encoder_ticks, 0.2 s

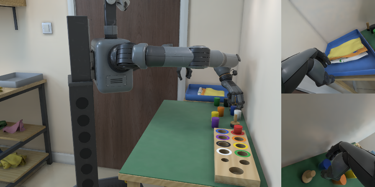R joints 81 43 -81 64 -117 102 -58, 638 -210 808, 0 -1 -100, 7 -100 1, 45, tips 17 16 124, 26 78 125, 6 78 125, -13 40 66. L joints 17 58 -20 128 32 -74 46, 571 244 876, 17 -1 -99, -99 4 -17, 37, tips 17 -20 124, 26 -73 125, 6 -73 125, -15 -73 121. Torso joints 529. Base. Camera -157 -1297 1220, 26 93 -26, 96 -27 -1
2973,2536,1132,2778,714,3204,1385,45,17,16,124,26,78,125,6,78,125,-13,40,66,2242,2709,1823,3506,2410,1202,2576,37,17,-20,124,26,-73,125,6,-73,125,-15,-73,121,529,0,0,2048

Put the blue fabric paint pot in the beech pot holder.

2973,2536,1132,2778,714,3204,1385,40,17,19,124,26,76,125,6,76,125,-13,40,66,2242,2709,1823,3505,2410,1202,2576,37,17,-20,124,26,-73,125,6,-74,125,-15,-73,121,529,0,0,2048
